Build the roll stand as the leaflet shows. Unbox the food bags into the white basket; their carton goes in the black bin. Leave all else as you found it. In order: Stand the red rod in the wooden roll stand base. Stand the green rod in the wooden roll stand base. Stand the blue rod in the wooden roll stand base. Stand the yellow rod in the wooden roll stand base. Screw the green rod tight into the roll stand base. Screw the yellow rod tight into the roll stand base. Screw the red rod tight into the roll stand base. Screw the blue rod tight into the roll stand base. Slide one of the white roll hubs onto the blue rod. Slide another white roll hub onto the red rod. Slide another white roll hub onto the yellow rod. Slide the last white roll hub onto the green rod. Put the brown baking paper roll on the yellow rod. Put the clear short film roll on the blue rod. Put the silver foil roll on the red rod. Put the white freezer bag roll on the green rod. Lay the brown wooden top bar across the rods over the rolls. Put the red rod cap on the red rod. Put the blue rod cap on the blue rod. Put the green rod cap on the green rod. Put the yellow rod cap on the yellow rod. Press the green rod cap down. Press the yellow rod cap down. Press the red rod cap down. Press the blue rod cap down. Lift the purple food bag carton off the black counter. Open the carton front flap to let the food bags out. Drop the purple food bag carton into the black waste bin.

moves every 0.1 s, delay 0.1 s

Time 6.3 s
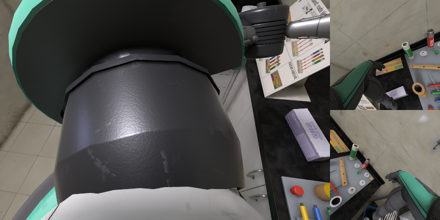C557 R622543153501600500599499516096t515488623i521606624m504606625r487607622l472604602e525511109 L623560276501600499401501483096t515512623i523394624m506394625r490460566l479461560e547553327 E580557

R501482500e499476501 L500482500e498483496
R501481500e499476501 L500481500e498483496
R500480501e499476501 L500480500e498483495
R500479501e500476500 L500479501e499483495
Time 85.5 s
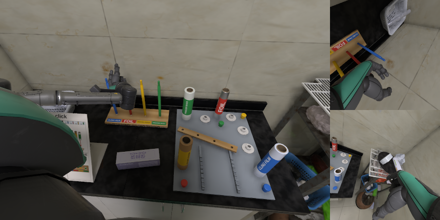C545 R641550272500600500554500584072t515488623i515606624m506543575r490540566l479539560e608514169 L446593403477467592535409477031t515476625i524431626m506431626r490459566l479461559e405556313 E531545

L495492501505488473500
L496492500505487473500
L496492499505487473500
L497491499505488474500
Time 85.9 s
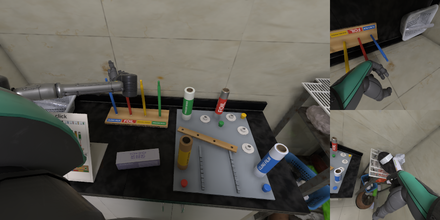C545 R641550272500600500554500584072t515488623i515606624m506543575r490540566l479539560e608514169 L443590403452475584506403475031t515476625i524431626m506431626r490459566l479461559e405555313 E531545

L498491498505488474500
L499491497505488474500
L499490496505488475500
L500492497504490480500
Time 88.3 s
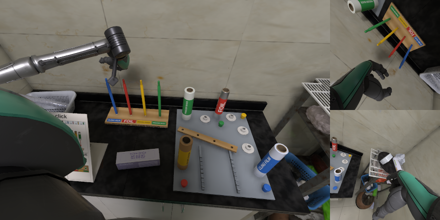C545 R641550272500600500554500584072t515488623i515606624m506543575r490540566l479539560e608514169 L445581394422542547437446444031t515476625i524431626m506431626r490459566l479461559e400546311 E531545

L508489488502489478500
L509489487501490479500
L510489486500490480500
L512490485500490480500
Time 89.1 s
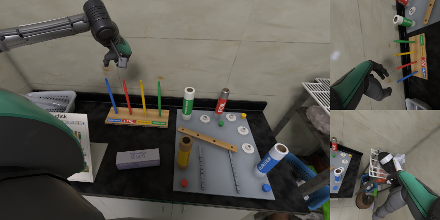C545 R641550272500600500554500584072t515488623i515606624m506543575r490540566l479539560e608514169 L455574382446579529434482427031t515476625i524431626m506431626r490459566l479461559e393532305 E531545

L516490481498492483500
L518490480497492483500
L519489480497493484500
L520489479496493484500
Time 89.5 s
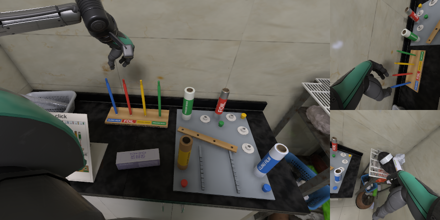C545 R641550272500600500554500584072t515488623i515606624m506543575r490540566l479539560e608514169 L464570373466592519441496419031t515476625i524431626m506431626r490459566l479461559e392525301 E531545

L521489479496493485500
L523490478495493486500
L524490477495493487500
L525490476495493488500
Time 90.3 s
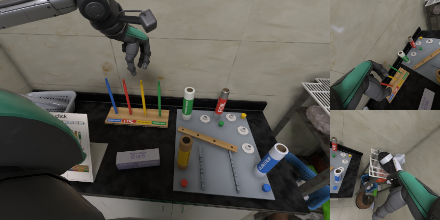C545 R641550272500600500554500584072t515488623i515606624m506543575r490540566l479539560e608514169 L483562353498600503457501410031t515476625i524431626m506431626r490459566l479461559e394532306 E531545

hold
hold
L499500500
hold
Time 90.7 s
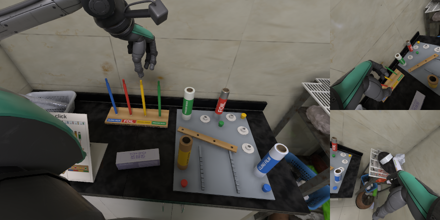C545 R641550272500600500554500584072t515488623i515606624m506543575r490540566l479539560e608514169 L486561351500600500459500409031t515476625i524431626m506431626r490459566l479461559e395535307 E531545

B500499506
B499497516
B498494528
B497492539
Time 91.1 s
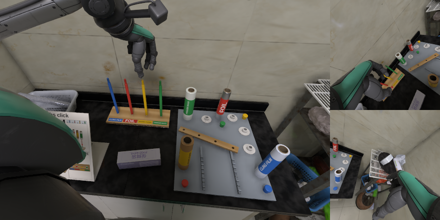C545 R641550272500600500554500584072t515488623i515606624m506543575r490540566l479539560e608514169 L486561351500600500459500409031t515476625i524431626m506431626r490459566l479461559e395535307 E531545

B497490550
B496488560
B495486568
B495485574
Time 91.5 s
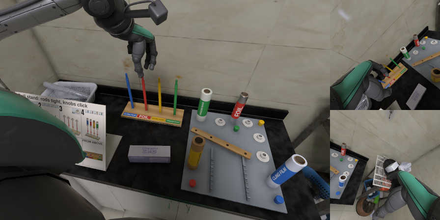C545 R641550272500600500554500584072t515488623i515606624m506543575r490540566l479539560e608514169 L486561351500600500459500409031t515476625i524431626m506431626r490459566l479461559e395535307 E531545

B496485578
B496484581
B495484583
B495484583
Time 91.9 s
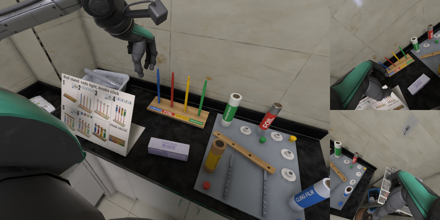C545 R641550272500600500554500584072t515488623i515606624m506543575r490540566l479539560e610514172 L486561351500600500459500409031t515476625i524431626m506431626r490459566l479461559e393535303 E531545

B495484580
B495485575
B496486569
B496488562
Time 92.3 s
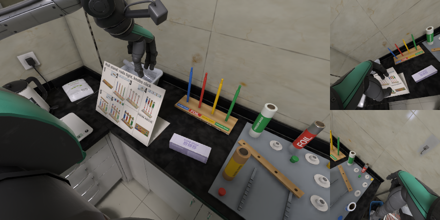C545 R641550272500600500554500584072t515488623i515606624m506543575r490540566l479539560e608514170 L486561351500600500459500409031t515476625i524431626m506431626r490459566l479461559e395535308 E531545

B497490553
B497492542
B498494531
B498496519
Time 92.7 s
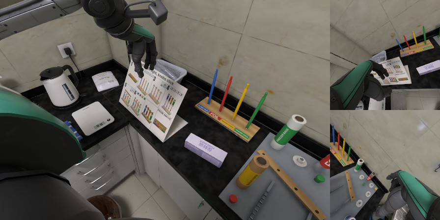C545 R641550272500600500554500584072t515488623i515606624m506543575r490540566l479539560e608514169 L486561351500600500459500409031t515476625i524431626m506431626r490459566l479461559e395535307 E531545

B500499509
L500500500 B500500507
B500500514
B500500525
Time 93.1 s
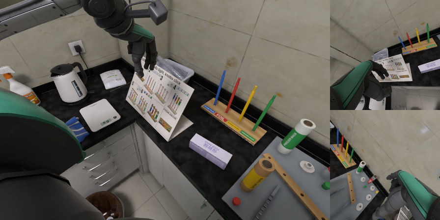C545 R641550272500600500554500584072t515488623i515606624m506543575r490540566l479539560e608514170 L486561351500600500459500409031t515476625i524431626m506431626r490459566l479461559e395535307 E531545

B501501535
B501502545
B501502554
B502501562
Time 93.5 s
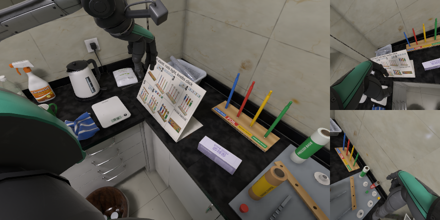C545 R641550272499600500554500584072t515488623i515606624m506543575r490540566l479539560e609514172 L486561351500600500459500409031t515476625i524431626m506431626r490459566l479461559e393535306 E531545

B502501568
B502502574
B501503579
B502502583
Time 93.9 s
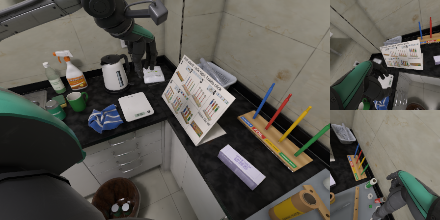C545 R641551272499600500554500584072t515488623i515606624m506543575r490540566l479539560e608514169 L486561351500600500459500409031t515476625i524431626m506431626r490459566l479461559e395535308 E531545

B502502585
B502502585
B502503585
B502502583
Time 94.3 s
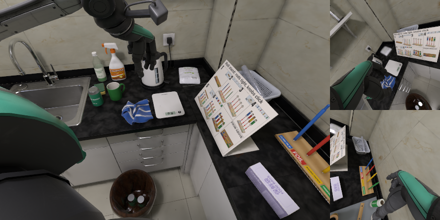C545 R641550272499600500554500584072t515488623i515606624m506543575r490540566l479539560e608514169 L486561351500600500459500409031t515476625i524431626m506431626r490459566l479461559e395535307 E531545

B502502580
B501502575
B501502569
B501502563
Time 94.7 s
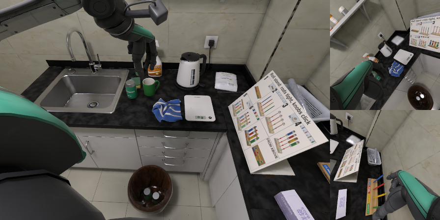C545 R641550272499600500554500584072t515488623i515606624m506543575r490540566l479539560e608514169 L486561351500600500459500409031t515476625i524431626m506431626r490459566l479461559e395535307 E531545

B502502555
B501501547
B501501537
B500501527
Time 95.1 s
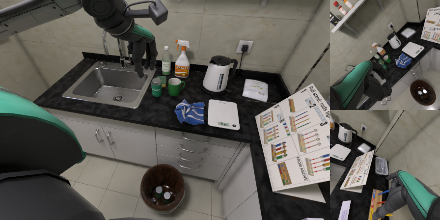C545 R641550272500600500554500584072t515488623i515606624m506543575r490540566l479539560e609514170 L486561351500600500459500409031t515476625i524431626m506431626r490459566l479461559e394535306 E531545

B501501516
hold
hold
hold
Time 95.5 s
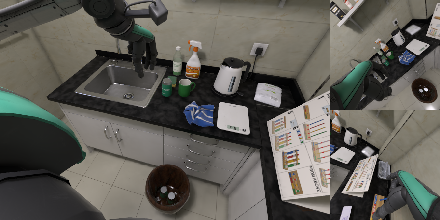C545 R641550272500600500554500584072t515488623i515606624m506543575r490540566l479539560e608514169 L486561351500600500459500409031t515476625i524431626m506431626r490459566l479461559e396535307 E531545

hold
hold
hold
E498499
E485498
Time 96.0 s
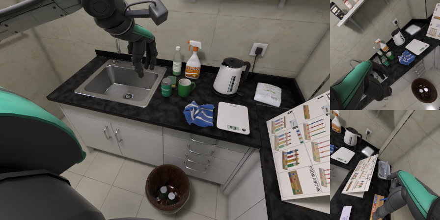C545 R641550272500600500554500584072t515488623i515606624m506543575r490540566l479539560e608514169 L486561351500600500459500409031t515476625i524431626m506431626r490459566l479461559e395535307 E531545

E461497
E430495
E399493
E371491
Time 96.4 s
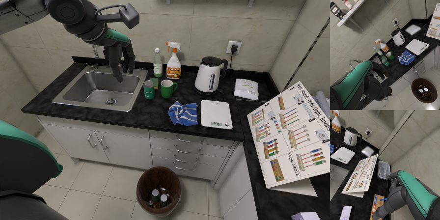C544 R622551311499600500528500596072t515488623i515606624m506543575r490540566l479539560e620515204 L451562342500600500487500401031t515476625i524431626m506431626r490459566l479461559e377535275 E515544

E350489
E336488
E330487
E333488
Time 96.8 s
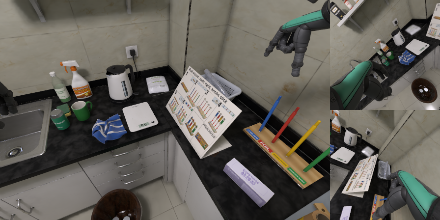C541 R544552371499600500462500592072t515488623i515606624m506543575r490540566l479539560e609516285 L391563288500600500551500414031t515476625i524431626m506431626r490459566l479461559e375537189 E476541

E344489
E363490
E388492
E419494
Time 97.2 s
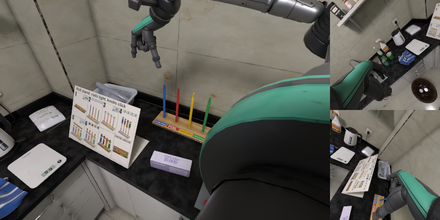C539 R460553373500600500418500557072t515488623i515606624m506543575r490540566l479539560e561517336 L375564221500600500589500455031t515476625i524431626m506431626r490459566l479461559e415537129 E444539

hold
hold
hold
hold
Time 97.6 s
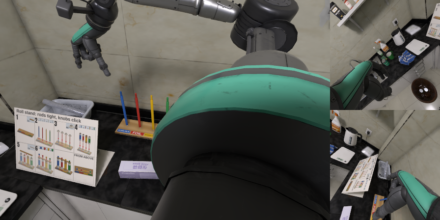C538 R444553368500600500412500548072t515488623i515606624m506543575r490540566l479539560e549517343 L377564208500600500594500465031t515476625i524431626m506431626r490459566l479461559e427538120 E437538

hold
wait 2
R520497506499487498500t500503501i500497501
R539495512499473495500t500509502i500492502
R551498517499461493500t500511501i500489501e491586510
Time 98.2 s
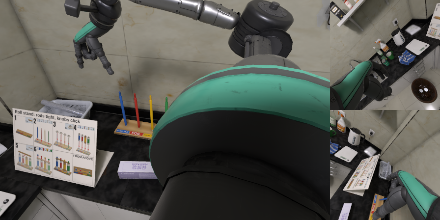C538 R451552370503600499405503532066t515491624i515602625m506543575r490540566l479539560e550532346 L377564207500600500594500466031t515476625i524431626m506431626r490459566l479461559e427538121 E437538

R557506523499455491500t500512500i500487500e490554503 Le500500500
R559516529500453490500t500510500i500489500e497522499
R555520531502453491500t500511500i500488500e502500499
R549528533503454491500t500513500i500487500e503488500
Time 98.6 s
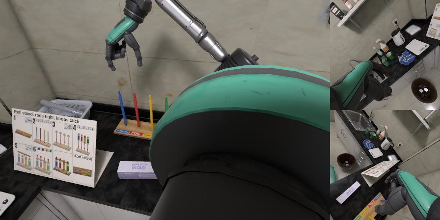C538 R474557380513599504406513470043t515506625i515585626m506543575r490540566l479539560e547547345 L377564207500600500594500466031t515476625i524431626m506431626r490459566l479461559e427537120 E437538

R545535536504456492500t500511500i500488500e506470501
R540541538504459493500t500510500i500488500e507452499 Le500500500
R535545539504462494500t500509500i500489500e497442499
R529547539505465496500t500509500i500495500e483453502
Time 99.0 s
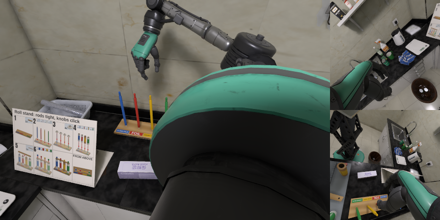C538 R492574395516597518439524425022t515520625i516570626m506543574r490540566l479539560e548531345 L377564207500600500594500466031t515476625i524431626m506431626r490459566l479461559e427537120 E437538

R522549538505466497500t500503500i500498500
R519550537505468498500t501511497i501486496m500500498r500500498l500500499
R517552536505471499500t500503500i500497500m500501500r500500499l500500499
R513547529504477499500t500507499i500495499
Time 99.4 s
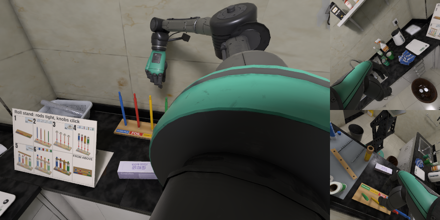C538 R501596413507595531482532407009t516529624i516562625m506543574r490540565l479539559e535524349 L377564207500600500594500466031t515476625i524431626m506431626r490459566l479461559e427537120 E437538

R509540520503484500500t499496501i499505502r500500501l500500501
R506529511502492500500t499499501i499503501
R504521504501497500500
R502513500t500501500
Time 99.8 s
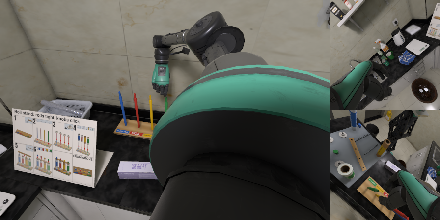C538 R503606417504594534492534406012t515528625i515565626m506544574r490540566l479539560e526529350 L377564207500600500594500466031t515476625i524431626m506431626r490459566l479461559e427537120 E437538

R500509499
hold
R500502500
hold
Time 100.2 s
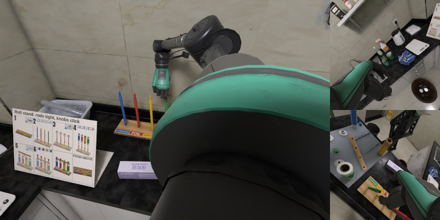C538 R503609417504594534492534406011t515529624i515565626m506544574r490540566l479539560e526530351 L377564207500600500594500466031t515476625i524431626m506431626r490459566l479461559e427537120 E437538

hold
R502502500500498500500
R503505501500496500500
R503509501500495500500e494501500
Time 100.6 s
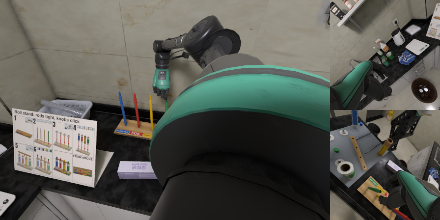C538 R504610417502594534496534406011t515529624i515565626m506544574r490540566l479539560e526531351 L377564207500600500594500466031t515476625i524431626m506431626r490459566l479461559e427537120 E437538

R501512500500495500500e488498500
R500514499500496500500e478494500
R501511500e475494498
R501505501501499500500e483495499
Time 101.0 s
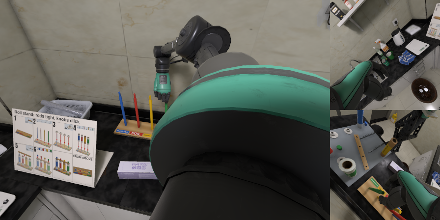C538 R504615417501594534500534406011t515529624i515565626m506544574r490540566l479539560e518529350 L377564207500600500594500466031t515476625i524431626m506431626r490459566l479461559e427537120 E437538

R501502500
hold
hold
hold
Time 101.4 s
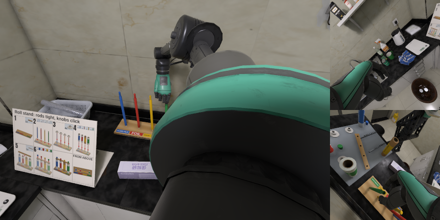C538 R504615417501594535501535406011t515529624i515565626m506544574r490540566l479539560e517529350 L377564207500600500594500466031t515476625i524431626m506431626r490459566l479461559e427537120 E437538

R500491500
R500481498e510487499
R500473489e525477498
R501472479e538472494
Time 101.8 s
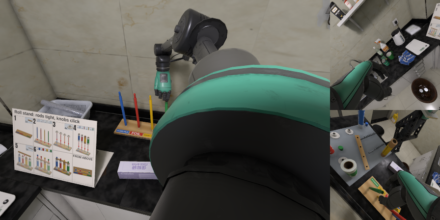C538 R504608414501594535501535406011t515529624i515565626m506544574r490540566l479539560e522523349 L377564207500600500594500466031t515476625i524431626m506431626r490459566l479461559e427537120 E437538

R502476471e543473491
R502482466
R501485462
R500486458e531476483
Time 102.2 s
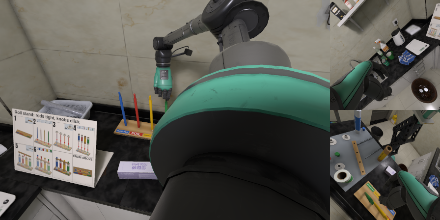C538 R504602402500594535501535406011t515529624i515565626m506544574r490540566l479539560e537512345 L377564207500600500594500466031t515476625i524431626m506431626r490459566l479461559e427537120 E437538

R500488462
R501493477
hold
hold
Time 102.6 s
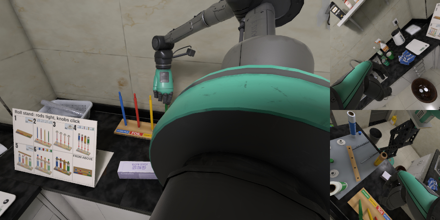C538 R504598392500594535501535406011t515529624i515565626m506544574r490540566l479539560e544506341 L377564207500600500594500466031t515476625i524431626m506431626r490459566l479461559e427538121 E437538

hold
hold
R500499500
R500498501
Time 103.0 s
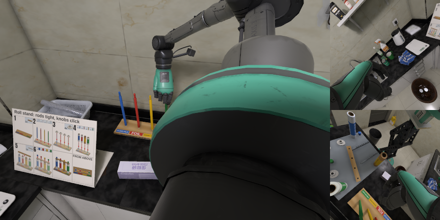C538 R504599392500594534501534406011t515529624i515565626m506544574r490540566l479539560e544506340 L377564207500600500594500466031t515476625i524431626m506431626r490459566l479461559e427537120 E437538

R502497504501500501500
R506497510501500502500e508508501
R509496516502500502500e514514501
R513496520503500502500e516519502
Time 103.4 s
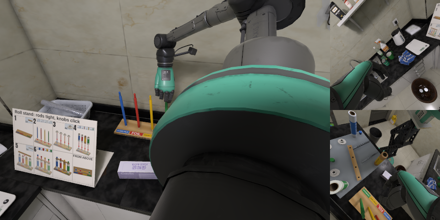C538 R507597397498593537500537407011t515529624i515565626m506544574r490540566l479539560e547509341 L377564207500600500594500466031t515476625i524431626m506431626r490459566l479461559e427537120 E437538

R515496523503500502500e516523502
R516498525503500502500e514528504
R515501525503499502500e512533505
R513504524e508534504
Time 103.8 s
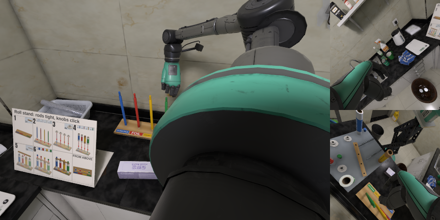C538 R512596406495592540499540408011t515529624i515565626m506544574r490540566l479539560e552520342 L377564207500600500594500466031t515476625i524431626m506431626r490459566l479461559e427537120 E437538

R510508521e501536506
R505510519e494536508
R498511516499499499500e488536508
R492509512499498499500e483533508
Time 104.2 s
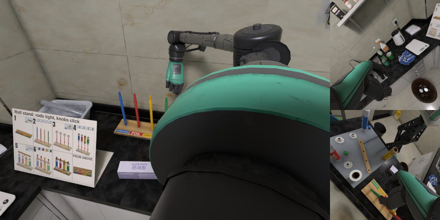C538 R515600413495592539500539408011t515529624i515565626m506544574r490540566l479539560e550536345 L377564207500600500594500466031t515476625i524431626m506431626r490459566l479461559e427537120 E437538

R488507509498498498500e479527508
R484503507499497497500e476520507
R481499506499497497500e473515507
R482498504499497497500e476509505
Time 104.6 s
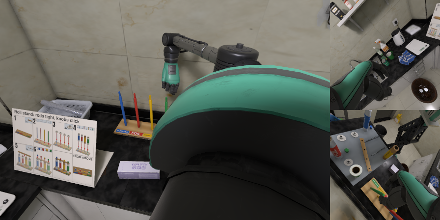C538 R508602416496593536505536407011t515529624i515565626m506544574r490540566l479539560e541545348 L377564207500600500594500466031t515476625i524431626m506431626r490459566l479461559e427538120 E437538

R485496503499498498500
R488496501499498498500
R492497500
hold
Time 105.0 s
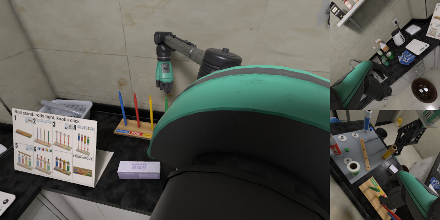C538 R504601417497594534508534406011t515529624i515565626m506544574r490540566l479539560e534546349 L377564207500600500594500466031t515476625i524431626m506431626r490459566l479461559e427538120 E437538

R499499500
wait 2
R500501500
R500508500
R500515500
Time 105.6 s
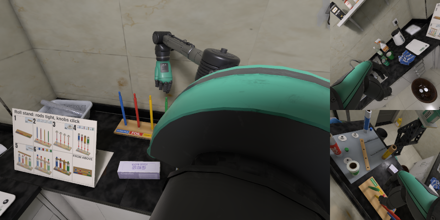C538 R503601417498594535508535407011t515529624i515565626m506544574r490540566l479539560e534547349 L377564207500600500594500466031t515476625i524431626m506431626r490459566l479461559e427538120 E437538

R500517500
R500513500
R500508500
R500505500
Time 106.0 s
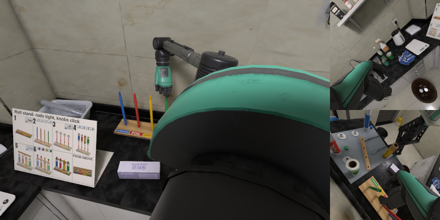C538 R503608417498594534508535407011t515529624i515565626m506544574r490540566l479539560e533548349 L377564207500600500594500466031t515476625i524431626m506431626r490459566l479461559e427538120 E437538

hold
hold
hold
R500502499500498500500
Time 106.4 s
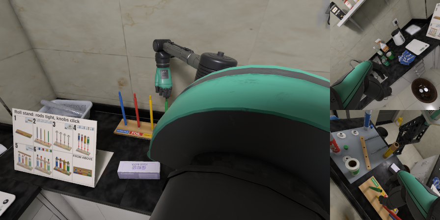C538 R503609417497594535509535407011t515529624i515565626m506544574r490540566l479539560e533549349 L377564207500600500594500466031t515476625i524431626m506431626r490459566l479461559e427538120 E437538

R499505498500496500500
R499510498500495500500
R500514499500495500500
R501520500500496500500
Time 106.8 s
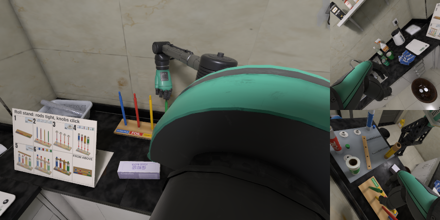C538 R503612416495594534514535407011t515529624i515565626m506544574r490540566l479539560e533550349 L377564207500600500594500466031t515476625i524431626m506431626r490459566l479461559e427538120 E437538

R501523500500496500500
R500522500
R500516500
R500509500
